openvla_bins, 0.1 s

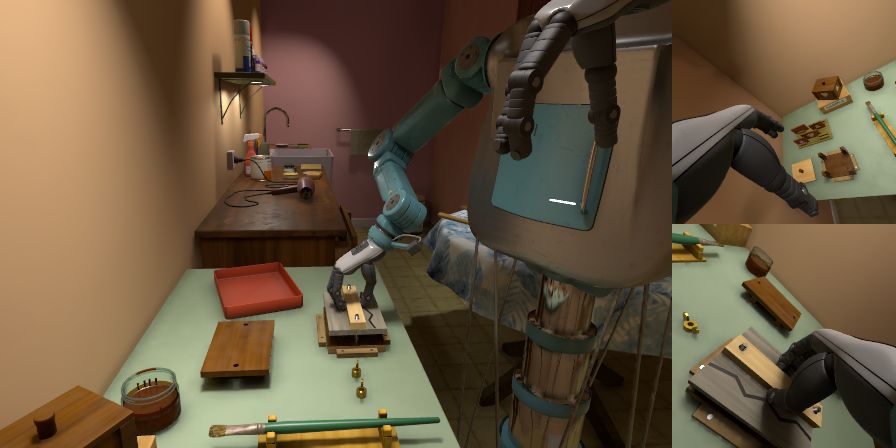R 35 167 912, -1 96 27, -100 1 -9, 25, tips 15 26 124, 24 66 125, 6 66 125. L 179 -69 342, -1 96 28, 88 -12 45, 96, tips 15 12 123, 21 -106 124, 4 -106 125. Base. Camera 1279, 1 -96 -28

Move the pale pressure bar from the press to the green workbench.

128 126 127 128 128 128 27 128 128 128 128 128 128 128 128 128 128 128 128 128 128 128 255 128 128 128 128 128 128 128 128 128 128 128 128
